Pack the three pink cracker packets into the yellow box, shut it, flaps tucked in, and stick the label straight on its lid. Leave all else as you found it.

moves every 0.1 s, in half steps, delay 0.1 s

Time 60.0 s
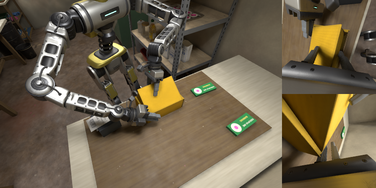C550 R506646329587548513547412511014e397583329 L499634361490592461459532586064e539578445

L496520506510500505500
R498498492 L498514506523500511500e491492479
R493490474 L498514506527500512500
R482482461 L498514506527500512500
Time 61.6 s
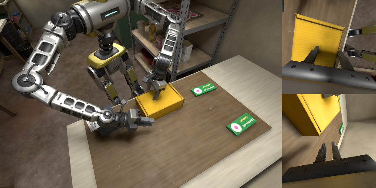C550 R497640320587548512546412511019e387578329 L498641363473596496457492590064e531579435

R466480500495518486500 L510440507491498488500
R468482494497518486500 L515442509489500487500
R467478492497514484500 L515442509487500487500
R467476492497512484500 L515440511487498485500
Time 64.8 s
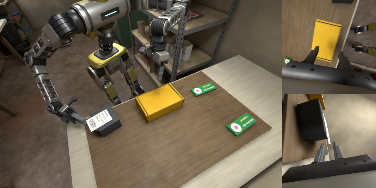C550 R414644326590500456500400500025e340598401 L504611368492598479456515589064e541562443

R525500489
R516500493
hold
hold
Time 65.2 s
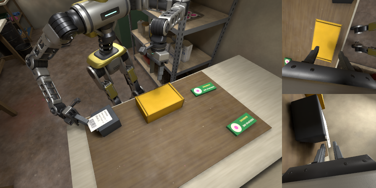C550 R419644324590500456500400500025e341601399 L504611368492598479456515589064e541562443

hold
R500500500500500500475 L500500500500500500460
L500500500500500500460
L500500500500500500460
L500500500500500500474
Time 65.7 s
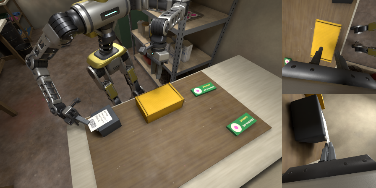C550 R419644324590500456500400500000e341601398 L504611368492598479456515589026e541562443

hold
hold
R500486500
R500460500e480470501
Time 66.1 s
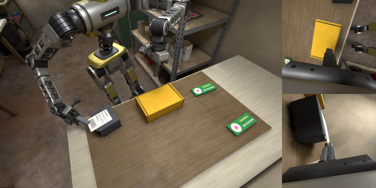C550 R419644324590500456500400500000e341601399 L504611368492598479456515589000e541562443

R504442502500498500500
R510442501500494500500 L500500500
R534446506500482498500
R571450512500466494500
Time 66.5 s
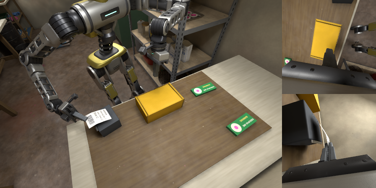C550 R420633324591500458500400500000e337594398 L504611368492598479456515589000e541562443

R597456518500454492500
R612464526498446492500
R610478530498446494500
R600490528498450496500
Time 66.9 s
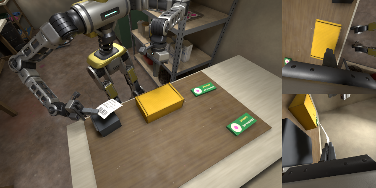C550 R440624328599495490495400500000e340592378 L504611368492598479456515589000e541562443

R592498529496454496500
R588502529496458498500e575544440
R590504529496458500500e586564463
R594504531498456502500e602572470
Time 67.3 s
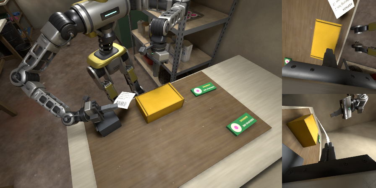C550 R461622334596492525492400500000e354597359 L504611368492598479456515589000e541562443

R600504532498454504500e620558463
R604504534496452506500e636536454
R606502534496448506500
R604502534496450506500
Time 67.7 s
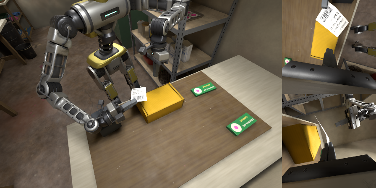C550 R482624342582495558495400499000e380610351 L504611368492598479456515589000e541562443

R598502530496458506500
R586504525498470506500
R565504516498484504500
R541504510498494502500
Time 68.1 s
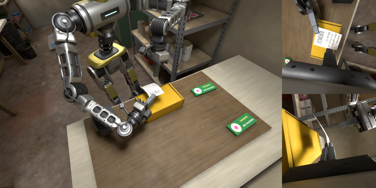C550 R504625349559499581499400499000e414608345 L504611368492598479456515589000e541562443

R518502503
R504500500500500500500
R500500498
hold
